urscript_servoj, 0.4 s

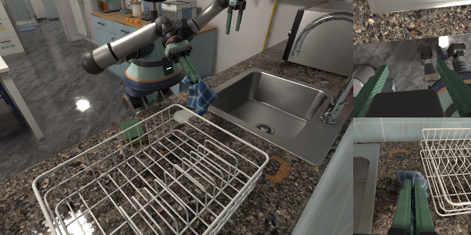R joints 105 52 -76 105 -125 84 61, 585 -274 1098, 84 -14 -52, -18 -98 -2, 3. L joints 145 44 -108 89 129 -113 46, 372 250 1119, -1 0 -100, 0 -100 0, 80. Torso joints 220. Camera 957 -718 1380, -58 55 -61, 69 72 -1
servoj([1.8399, 0.9102, -1.3244, 1.8371, -2.1812, 1.4637, 1.0576]) # right
rq_move(244) # right
servoj([2.5326, 0.7763, -1.8870, 1.5478, 2.2543, -1.9693, 0.8005]) # left
rq_move(0) # left
set_torso([0.220])

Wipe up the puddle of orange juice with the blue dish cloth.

servoj([1.7121, 0.8037, -1.3601, 1.5664, -2.3926, 1.0603, 0.9600]) # right
rq_move(237) # right
servoj([2.5318, 0.7775, -1.8873, 1.5497, 2.2542, -1.9682, 0.8010]) # left
